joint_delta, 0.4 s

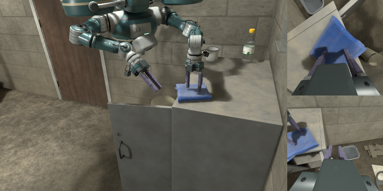R joints 92 40 -111 106 38 -37 67, 480 -68 1008, 67 38 -64, 50 -87 0, 19. L joints 74 17 -72 55 69 -92 -34, 448 144 943, 1 1 -100, -93 -37 -1, 59. Torso joints 609. Camera 1237 -397 1435, -82 29 -49, 36 93 -7

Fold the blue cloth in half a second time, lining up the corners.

L508497491492466530498471
